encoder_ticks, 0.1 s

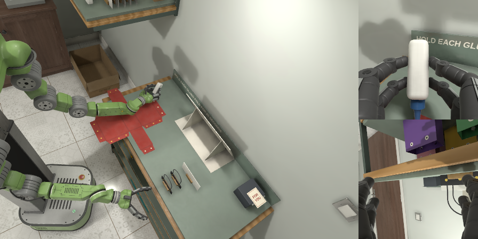R joints 1 -18 32 75 2 -25 -75, 645 -217 844, 93 -5 -37, 8 99 8, 126, tips 18 -74 147, 18 74 147, -18 74 147, -18 -74 147. L joints 17 9 29 42 -80 -41 -163, 668 531 897, 60 79 -13, 79 -61 0, 25, tips 18 20 146, 18 -21 146, -18 -20 145, -18 21 146. Torso joints 705. Base. Camera 621 -559 2108, 13 57 -81, 99 -2 15
2065,1844,2413,2907,2075,1765,1198,126,18,-74,147,18,74,147,-18,74,147,-18,-74,147,2244,2152,2382,2528,1135,1585,188,25,18,20,146,18,-21,146,-18,-20,145,-18,21,146,705,0,0,2048

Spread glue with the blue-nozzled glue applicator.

2065,1845,2412,2905,2074,1768,1198,126,18,-74,147,18,74,147,-18,74,147,-18,-74,147,2241,2074,2416,2612,1211,1493,158,10,18,7,141,18,-2,139,-18,-2,139,-18,2,139,706,0,0,2048
